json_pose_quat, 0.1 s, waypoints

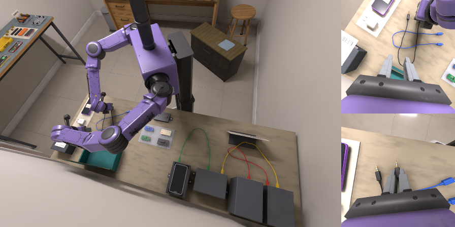R 454 -37 868, -8 -41 -91, -98 20 0, 12. L 578 160 1004, -8 -42 -90, -98 17 0, 32. Base. Camera 94 669 1851, -5 -45 -89, -95 30 -10
{"right": {"position": [0.454, -0.037, 0.868], "rotation": [0.165, 0.618, -0.757, 0.134], "gripper": 0.012}, "left": {"position": [0.578, 0.160, 1.004], "rotation": [0.168, 0.627, -0.747, 0.140], "gripper": 0.032}, "base": [0.000, 0.000, 0.000]}

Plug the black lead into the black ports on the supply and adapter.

{"right": {"position": [0.444, -0.036, 0.889], "gripper": 0.000}, "left": {"position": [0.568, 0.132, 0.990], "rotation": [0.167, 0.628, -0.747, 0.140]}, "base": [0.000, 0.000, 0.001]}
